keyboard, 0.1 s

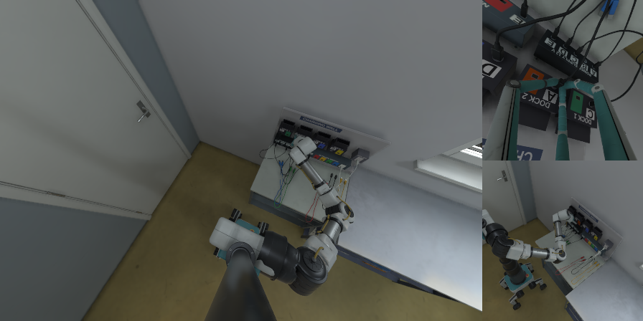R 377 967 603, 11 79 61, -95 -8 29, 4, tips 0 -16 196, 1 4 199, -5 2 200. Base. Camera 1942, 0 91 42, 100 0 0

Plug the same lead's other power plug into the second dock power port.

> d1 z82
